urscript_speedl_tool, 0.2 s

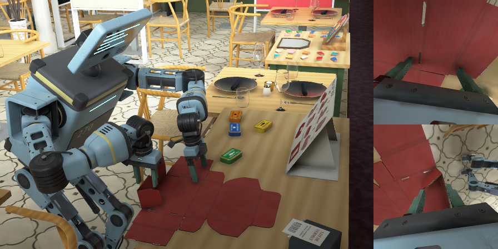R -167 815 1327, 3 100 7, -92 0 38, 52. L 17 896 1521, 18 98 -6, 31 0 95, 110. Base. Camera 1692, -2 42 91, 100 4 0

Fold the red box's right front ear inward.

speedl(in_tool([0.138, -0.006, -0.065, 0.04, 0.05, 1.10]), a=5) # right
rq_move(70) # right
speedl(in_tool([-0.018, -0.005, -0.082, 0.45, -0.06, -0.23]), a=5) # left
rq_move(0) # left
set_base([0.000, 0.000, 0.00])
